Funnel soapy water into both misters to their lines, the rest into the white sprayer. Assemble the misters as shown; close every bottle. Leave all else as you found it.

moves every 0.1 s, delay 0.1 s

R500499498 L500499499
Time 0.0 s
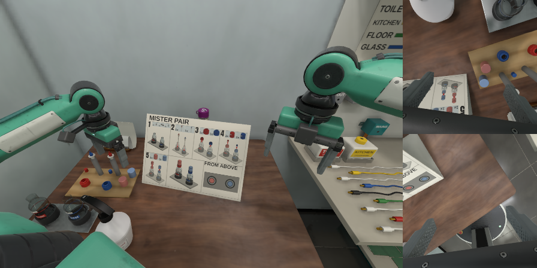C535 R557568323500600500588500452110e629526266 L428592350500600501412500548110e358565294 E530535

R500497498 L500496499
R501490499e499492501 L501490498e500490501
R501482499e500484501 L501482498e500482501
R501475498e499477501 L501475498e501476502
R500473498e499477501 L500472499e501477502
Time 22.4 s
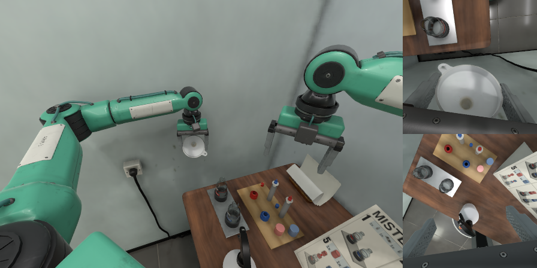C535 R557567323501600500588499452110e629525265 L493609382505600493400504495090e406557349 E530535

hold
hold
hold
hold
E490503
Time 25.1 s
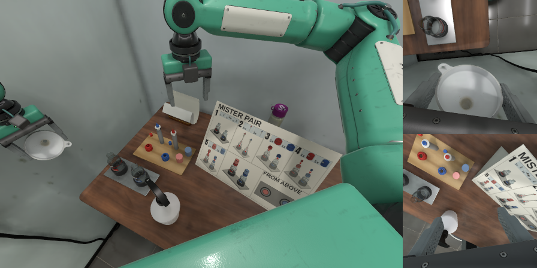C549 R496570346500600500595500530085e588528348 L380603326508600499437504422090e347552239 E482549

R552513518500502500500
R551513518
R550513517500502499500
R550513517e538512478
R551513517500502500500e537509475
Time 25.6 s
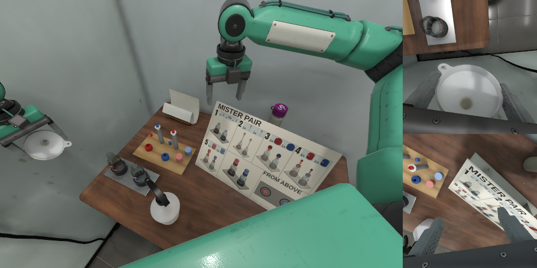C549 R521577356500600500596500527085e612536340 L380603326508600499437504422090e346552239 E482549

R551513518500502500500 L501499499
R551513517500502500500
R550513517501502499500
R550513517501502499500
R550513518500502500500
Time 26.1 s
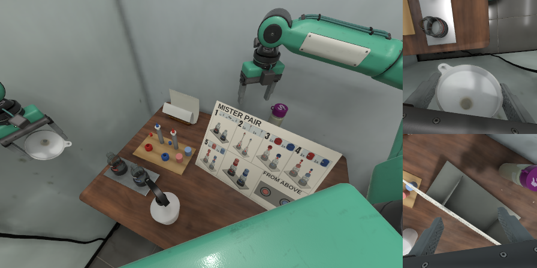C549 R547585366500600500597500523085e631542326 L380603326508600499437504422090e346552239 E482549

R551513518500502500500
R551513517500502499500
R551513517500502499500e515503480
R546512516501502500500
R529507509
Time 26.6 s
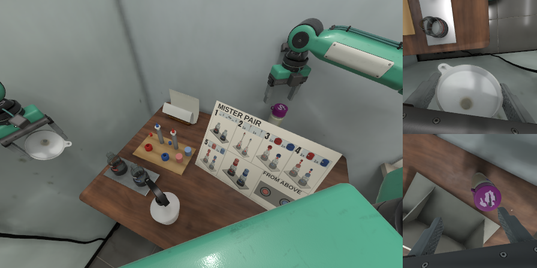C549 R574592377500600499598500520085e641546314 L380603327508600499437504422090e346552239 E482549

R511503502
hold
hold
hold
hold
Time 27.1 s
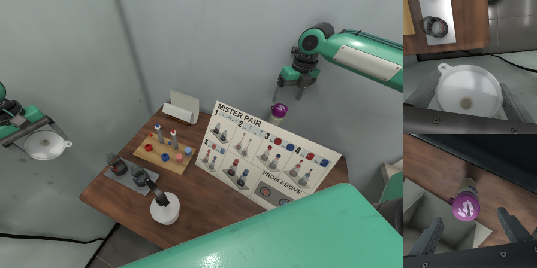C549 R581595380500600500598500519085e644547311 L380603327508600499437504422090e346552239 E482549

R499498498
R499497498
hold
hold
hold
R497511499
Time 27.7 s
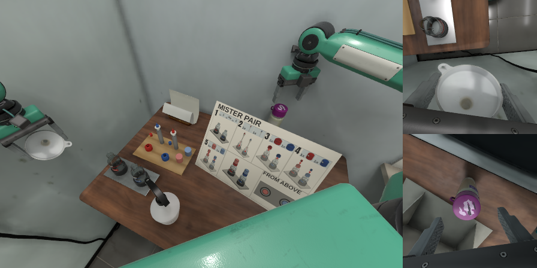C549 R581594379500600500598500519085e644547311 L380603327508600499437504422090e346552239 E482549

R495522499
R496528500
R498526499
R500522499
R500517499500500500500
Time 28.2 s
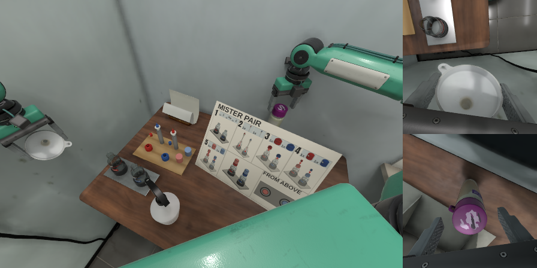C549 R579606380500600500598500519085e643549311 L380603327508600499437504422090e346552239 E482549

R500511499
R500505499500500500460
R500500499500500500460
R500499498500500500460
R499499499500500500460
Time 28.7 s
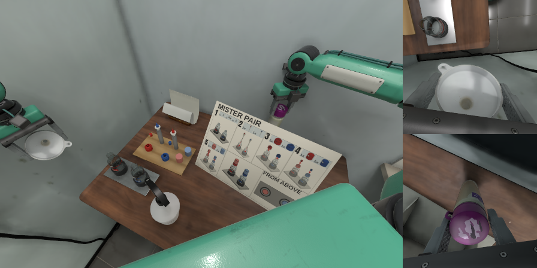C549 R579610380500600500598500519052e643550312 L380603327508600499437504422090e346552239 E482549

R499497498500500500490 L502500498500498499500
R498487496500500500490 L512503495500490495500
R497474493500500500490 L523507491499481491500
R496467491 L529508488499477489500
R496467490 L530508487499476489500
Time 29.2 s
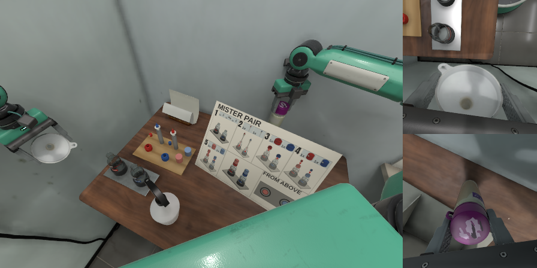C549 R579604378500600500598500519052e643549311 L387605324516599500453508412090e346554237 E482549

R497478494 L530509488499476488500
L529509489499476488500
R499498499 L529509490498476488500
L529508490498476489500
R500497498 L529507490499476489500
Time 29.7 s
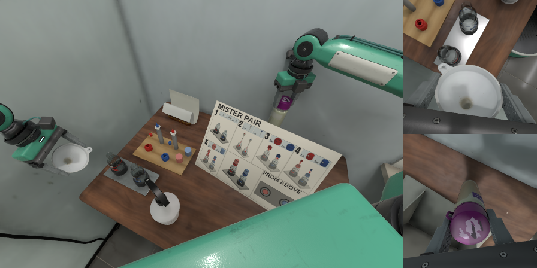C549 R578597376500600500598500519052e644548311 L402610320535593509497511401090e345558230 E482549

L529508489499475488500e498502486
Re499497501 L528508490499476488500e498503486
L528508491499476489500e499504489
L528508491499475489500
L526507491499477489500
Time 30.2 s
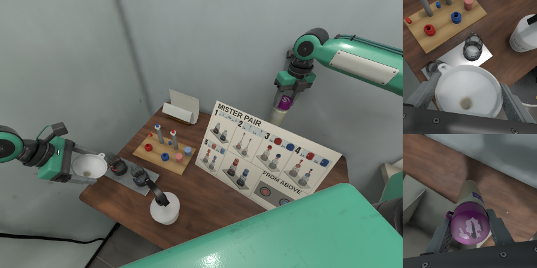C549 R578597376500600500598500519052e644547311 L418614316545585526542505409090e344560223 E482549

L516504493499486492500
L506501496500495497500
hold
hold
hold
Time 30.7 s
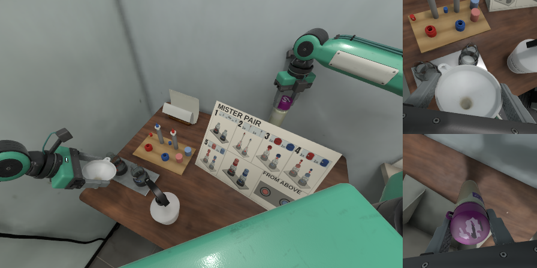C549 R578597376500600500598500519052e644547311 L423616314548581533557500418090e344562220 E482549

hold
L499500499
L498501499
hold
hold
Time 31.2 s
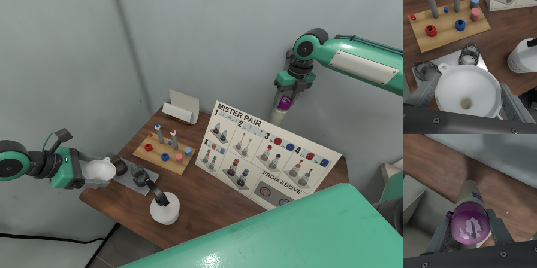C549 R578597376500600500598500519052e644547311 L423616314548581533557500418090e344562220 E482549

hold
L512494507
L524490516501500499500
L530487520
L529488520502500499500
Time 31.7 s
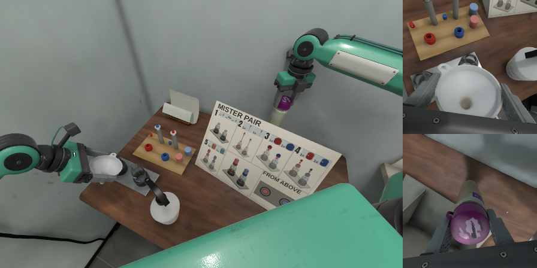C549 R578597376500600500598500519052e644547311 L429614318549581533557500418090e344563226 E482549

L530487520
L528488518502500499500e510502535
L523490514e509499529
L517493510e509513520
L514493507501500499500e514543513
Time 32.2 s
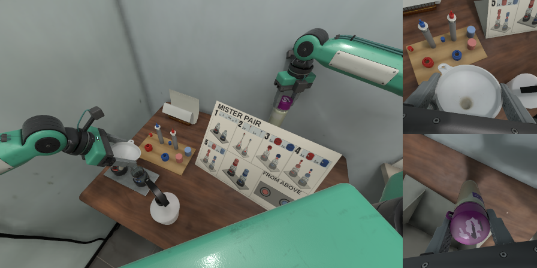C549 R578597376500600500598500519052e643547310 L443609328550580535556501417090e348564243 E482549

L513494507e519559511
L510498506501500499500e521555509
L507507505e516537506
L505513503e510521503
L505511502
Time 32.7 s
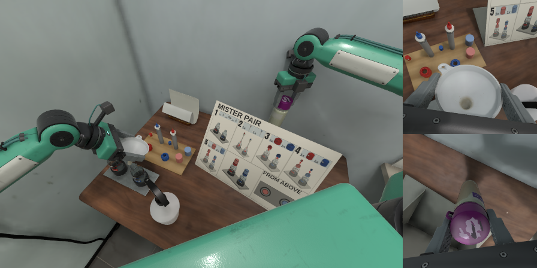C549 R578597376500600500598500519052e644547310 L448609332550579536557501418090e356586249 E482549

L504507501
L503505500
L502503500
L502502501
L501501500502500497500
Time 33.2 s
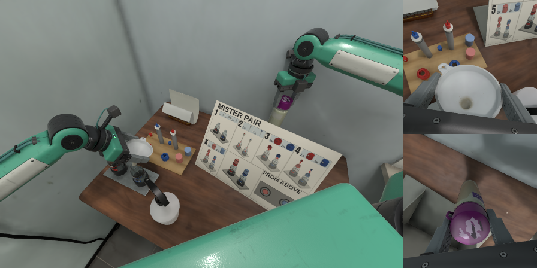C549 R578597376500600500598500519052e644547311 L450612333550579536557501418090e358589250 E482549

L497500496506500492500
L492499493509500487500
L488499490511500482500
L488499491511500483500
L492498494507500490500
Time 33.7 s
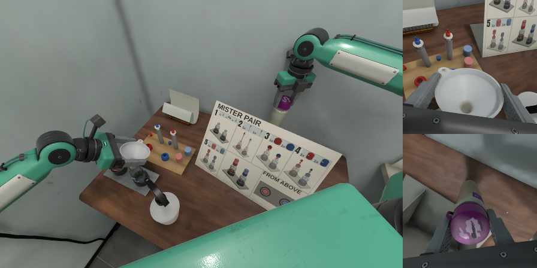C549 R578597376500600500598500519052e644547311 L447613331564562545557501418090e355593237 E482549

L498498498
hold
hold
hold
L499499498501500499500
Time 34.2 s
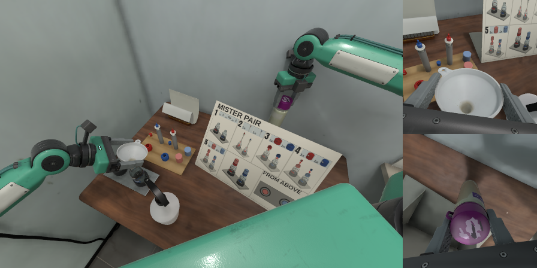C549 R578597376500600500598500519052e643547311 L446612331567556548557502418090e354594230 E482549

L499499498504500497500
L499498499507500494500
L499498499507500492500
L498498498507500491500
L496501495508501488500
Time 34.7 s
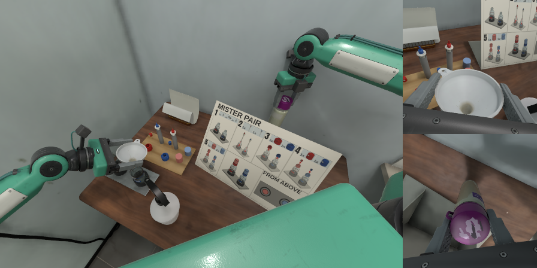C549 R578597376500600500598500519052e644547311 L446612331572546552557504418090e354595226 E482549

L492503493509501486500
L491505493507500489500
L494505495505499494520
L498505498
hold
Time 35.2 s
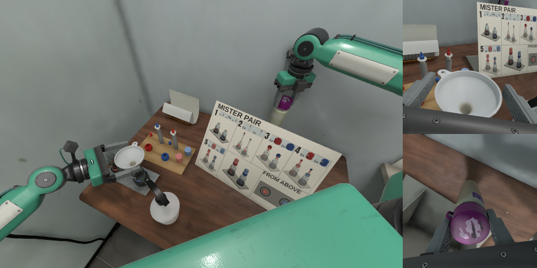C549 R578597376500600500598500519052e644547311 L443614329578527557558504419110e357601216 E482549

hold
L498499496
L487495488
L474490480
L467487476500500499500
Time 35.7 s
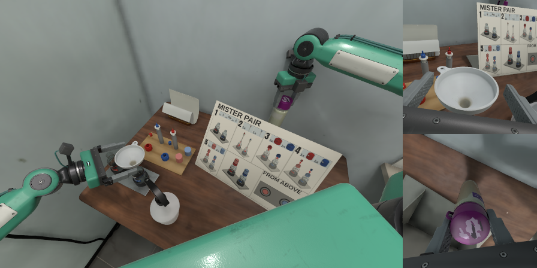C549 R578597376500600500598500519052e643547311 L440613326578527557558505419110e356600213 E482549

L469488477
L481493486
L492497495
hold
hold
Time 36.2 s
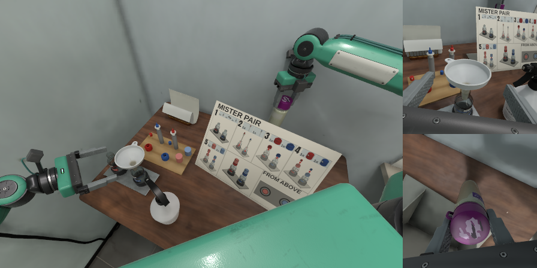C549 R578597376500600500598500519052e644547311 L429610319578527557558504419110e353592201 E482549

hold
R483484507 L500499498
R466471516
R456465521
R457466520
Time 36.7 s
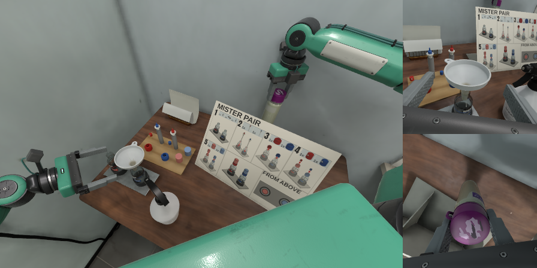C549 R569590381500600499598500519052e639546317 L429610319578527557558504419110e353592201 E482549

R459465518e467484533
R460465518e465482531
R459465519e462481530
R459466520
R459465520
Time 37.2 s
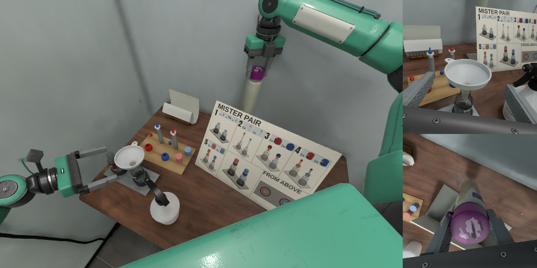C549 R547573391500600499598500519052e621538334 L429610319578527557558504419110e353592201 E482549

R460466519
R460466518
R462468517
R476479510
hold
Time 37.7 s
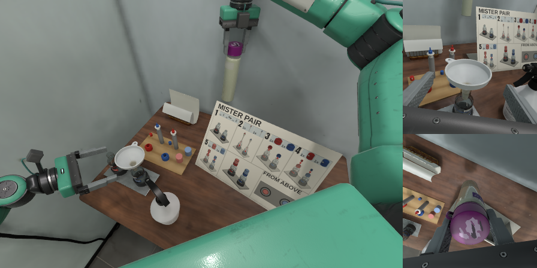C549 R527557401500600499598500519052e599529345 L430610318578527557558504419110e353592201 E482549

R502498499
hold
R501498499
hold
B499501501
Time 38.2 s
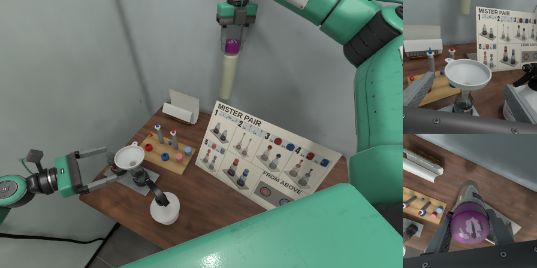C549 R526557401500600500598500519052e596528346 L430610318578527557558504419110e353592201 E482549

B499503502
B498505503
B497506504
B497507505
B497508505
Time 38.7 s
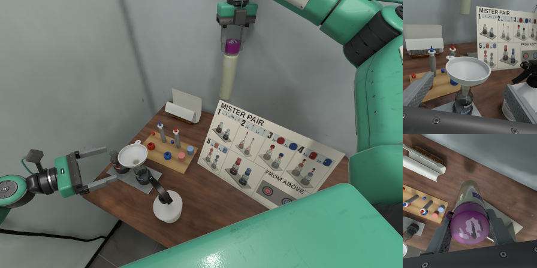C549 R526557401500600500598500519052e597528346 L430610318578527557558504419110e353592201 E482549

B496509505
B495509506
B496510506
B496510506
B496510506
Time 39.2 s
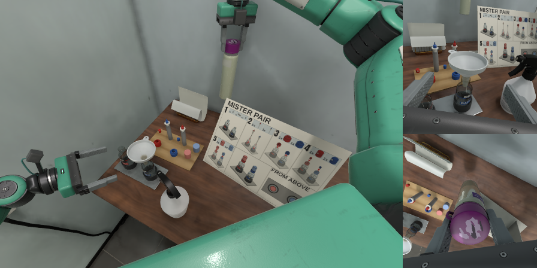C549 R526557401500600500598500519052e597528346 L430610318578527557558504419110e354592201 E482549

B496509506
B496508505
B496507504
B497506504
B498505503
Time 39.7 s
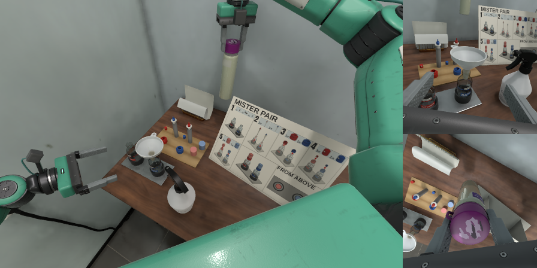C549 R526557401500600500598500519052e597528346 L430610318578527557558504419110e354592201 E482549

B499503502
hold
hold
B499502501
B499503502
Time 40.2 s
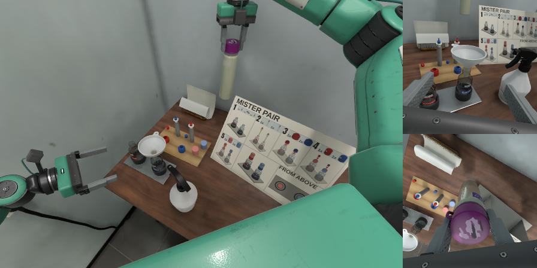C549 R526557401500600500598500519052e596528346 L430610318578527557558504419110e353592201 E482549

B498505503
B497506504
B496507505
B496508505
B496509506
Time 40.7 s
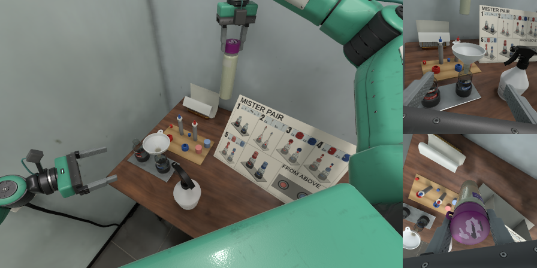C549 R526557401500600500598500519052e597528346 L430610318578527557558504419110e354592201 E482549

B496510506
B496510506
B496510506
B496509506
B496508505
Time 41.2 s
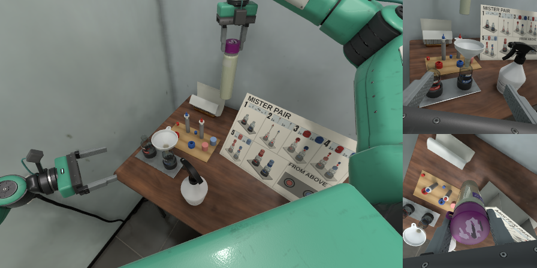C549 R526557401500600500598500519052e597528346 L430610318578527557558504419110e354592201 E482549

B496508505
B497507505
B498506504
B498504503
B498503502
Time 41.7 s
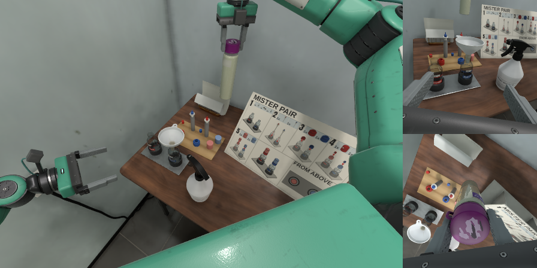C549 R526557401500600500598500519052e597528346 L430610319578527557558504419110e354592201 E482549

hold
hold
B500502501
B499504502
B498505503
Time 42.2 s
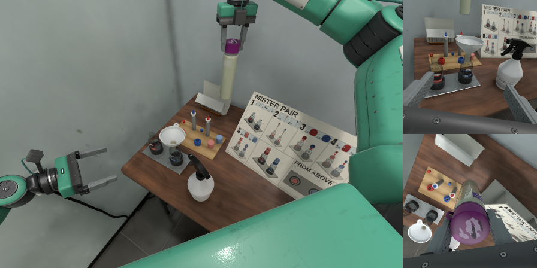C549 R526557401500600500598500519052e596528345 L429610318578527557558504419110e353592201 E482549

B497506504
B496508505
B496509505
B496509505
B496509506
